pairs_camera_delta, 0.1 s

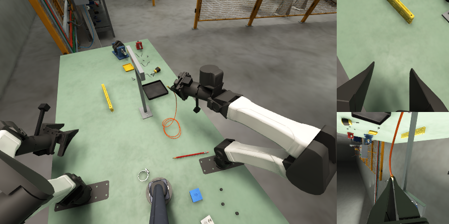R 19 -102 612, -79 -33 52, -51 82 -26, 4. L -444 71 612, 15 1 99, 94 30 -15, 75. Head -13 52. Camera 638, 0 -61 -79

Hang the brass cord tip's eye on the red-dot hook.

R: position x=-19 y=-47 z=-15 rotation rx=+9.1 ry=-8.5 rz=-6.9 grip=-4
